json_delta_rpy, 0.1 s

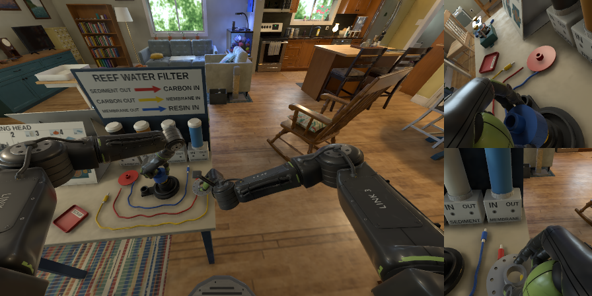R 470 82 93, 17 58 -80, 96 -27 1, 17, tips 15 24 124, 15 66 125, 6 45 62, -10 43 56, -22 41 51. L 507 273 114, 3 0 -100, 13 -99 1, 49, tips 16 -13 125, 25 -77 126, 7 -78 125, -10 -43 56, -22 -42 51. Base. Head 0 42. Camera 108 1 625, 74 0 -67, 0 -100 0

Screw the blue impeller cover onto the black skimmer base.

{"right": {"grip": 0.01}, "left": {"position": {"x": 0.3, "y": -1.2, "z": -5.7}, "rotation": {"roll": 0.0, "pitch": 0.3, "yaw": 0.0}, "grip": 0.36}}
